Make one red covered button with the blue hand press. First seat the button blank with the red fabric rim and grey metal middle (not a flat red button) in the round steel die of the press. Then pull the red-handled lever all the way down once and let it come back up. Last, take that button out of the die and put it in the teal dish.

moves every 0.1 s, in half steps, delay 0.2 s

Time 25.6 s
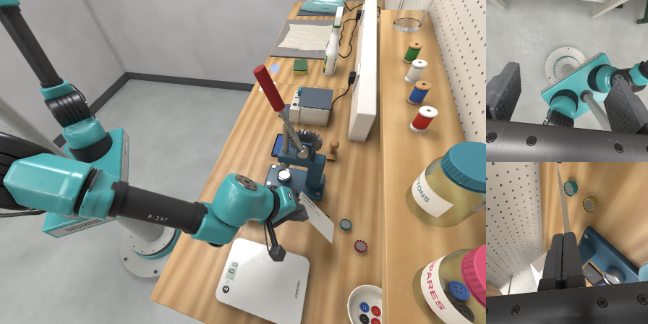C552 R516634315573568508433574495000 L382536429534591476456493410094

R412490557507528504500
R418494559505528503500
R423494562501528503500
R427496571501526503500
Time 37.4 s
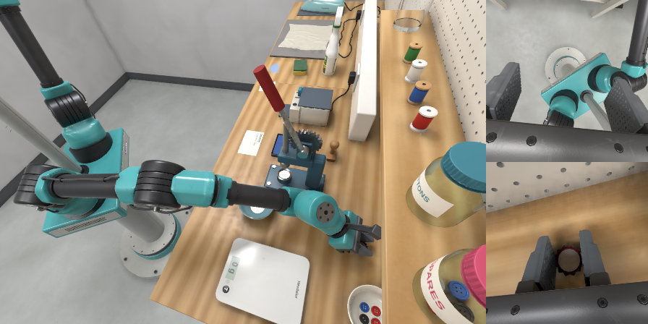C552 R564668299570564469460500408027 L382536429534591476456493410094

R496480502
R492462502
R487448506
R476440515
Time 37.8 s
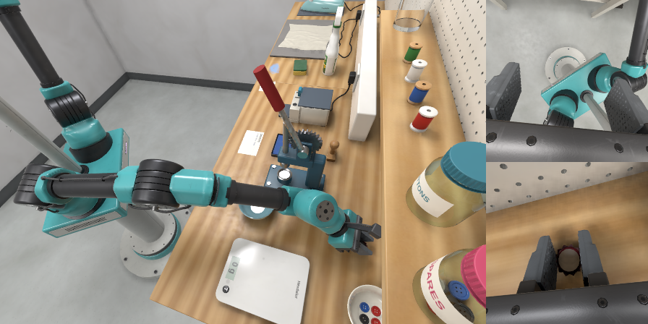C552 R563664300570564469460500408027 L382536429534591476456493410094

R462442521499500497500
R446456527498498496500
R431472536498498496500
R417482546499498494500
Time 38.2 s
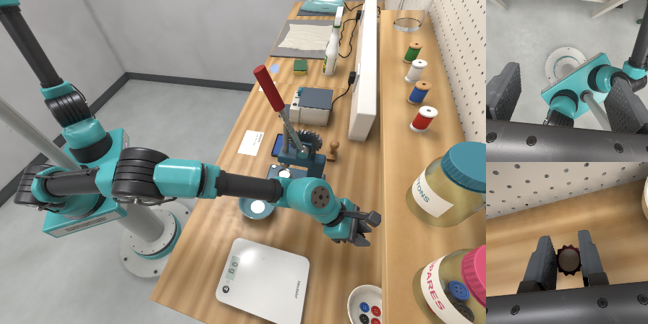C552 R555652304572562469460499408027 L382536429534591476456493410094

R407486551499498494500
R405490553499496494500
R403488556499496494500
R407490554499498494500
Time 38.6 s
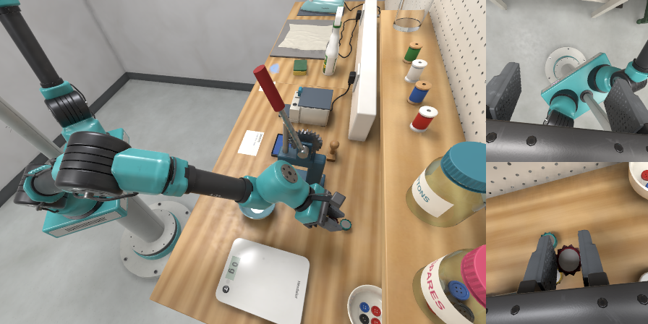C552 R536648315575558469462500408027 L382536429534591476456493410094

R405488553497498493500
R405488553497498493500
R404488554499498494500
R414492558498498496500
